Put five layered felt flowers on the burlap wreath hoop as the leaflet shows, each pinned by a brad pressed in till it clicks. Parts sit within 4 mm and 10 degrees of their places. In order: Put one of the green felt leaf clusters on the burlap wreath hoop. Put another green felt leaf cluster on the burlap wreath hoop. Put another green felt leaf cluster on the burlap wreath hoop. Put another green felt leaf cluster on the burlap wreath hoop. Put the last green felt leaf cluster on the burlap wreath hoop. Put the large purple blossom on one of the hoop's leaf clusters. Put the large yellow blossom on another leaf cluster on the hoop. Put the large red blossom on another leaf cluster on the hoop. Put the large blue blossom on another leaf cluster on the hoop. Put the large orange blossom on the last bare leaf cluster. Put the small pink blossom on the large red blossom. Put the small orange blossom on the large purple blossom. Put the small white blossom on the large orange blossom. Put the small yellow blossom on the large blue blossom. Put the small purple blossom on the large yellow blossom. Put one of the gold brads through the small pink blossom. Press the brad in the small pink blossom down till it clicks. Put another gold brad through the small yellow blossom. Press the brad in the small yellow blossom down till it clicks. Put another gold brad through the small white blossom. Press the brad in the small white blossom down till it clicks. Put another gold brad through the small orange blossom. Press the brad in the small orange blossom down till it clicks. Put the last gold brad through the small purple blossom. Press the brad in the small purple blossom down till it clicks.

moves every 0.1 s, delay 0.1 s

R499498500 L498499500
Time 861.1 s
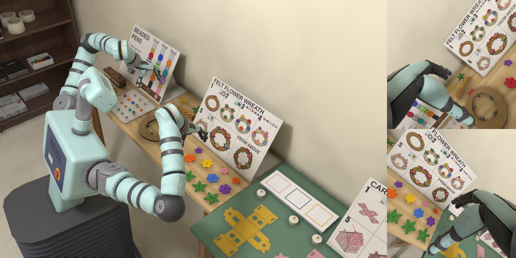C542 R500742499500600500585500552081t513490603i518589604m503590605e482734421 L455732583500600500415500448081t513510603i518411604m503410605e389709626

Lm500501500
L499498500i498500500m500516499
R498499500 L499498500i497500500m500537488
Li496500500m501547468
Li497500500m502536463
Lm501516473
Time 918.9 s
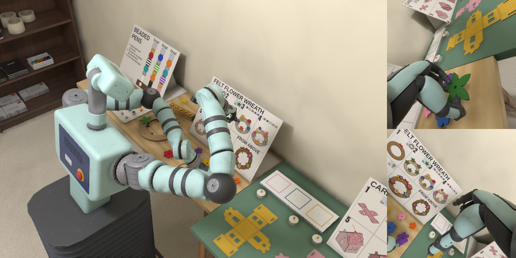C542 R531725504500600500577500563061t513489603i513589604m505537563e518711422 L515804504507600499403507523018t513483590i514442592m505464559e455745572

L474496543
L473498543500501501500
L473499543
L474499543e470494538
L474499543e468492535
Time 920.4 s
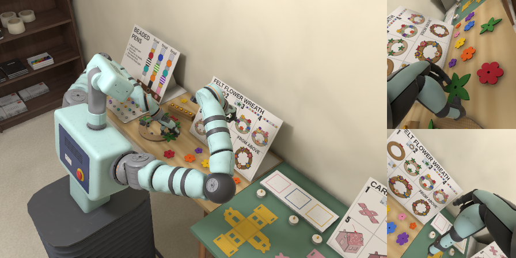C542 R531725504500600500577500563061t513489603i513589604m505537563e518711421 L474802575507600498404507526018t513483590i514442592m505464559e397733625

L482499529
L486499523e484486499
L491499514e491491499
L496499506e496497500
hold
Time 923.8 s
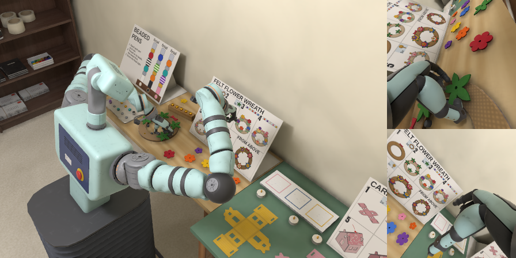C542 R530725504500600500577500563061t513489603i513589604m505537563e518711421 L467811585506600498404506527025t513487591i513435591m505464560e386735626

L503483493500497500500t500501500m500500501
L506483485500495500500m500500502
L511486474500493500500
L516490464500491500500
L520494456500491500500e546516493
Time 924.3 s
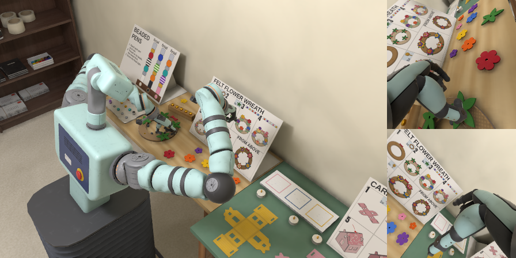C542 R530725504500600500578500563061t513489603i513589604m505537563e518711421 L471804576506600499402506518026t513487590i513434591m505464562e390734626

L522496453500491499500e554517487
L523497451500491499500e557518481
L522498452500491500500e557517475
L522498452500491500500e555514469
L522499452500491499500e552512463
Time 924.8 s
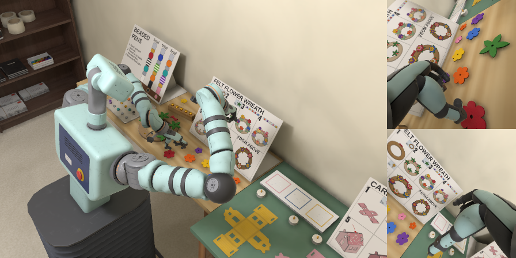C542 R531725504500600500578500563061t513489603i513589604m505537563e518711421 L484803550506600500400506500026t513487590i513434591m505464562e419743616

L521501452500491499500e548510459
L519504457500491499500
L516508465500491499500
L511511476500492499500
L505513487500493499500
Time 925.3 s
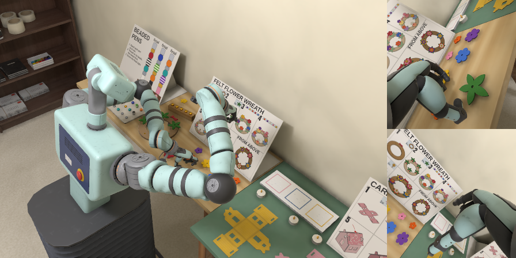C542 R531725504500600500578500563061t513489603i513589604m505537563e518711422 L494806527506600501402506483026t513487590i513434591m505464562e443749594

L501510494500495500500
L499504498
hold
hold
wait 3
L498499501
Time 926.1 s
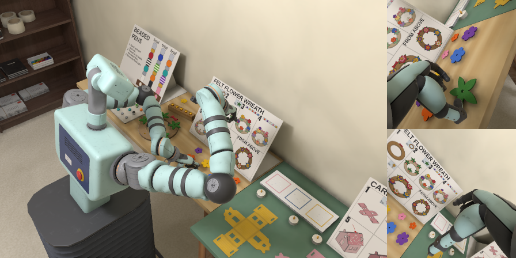C542 R531725504500600500578500563061t513489603i513589604m505537563e518711422 L495810525506600502403506477026t513487590i513434591m505464562e446753588

hold
L499498501
hold
hold
L498504500499500499500
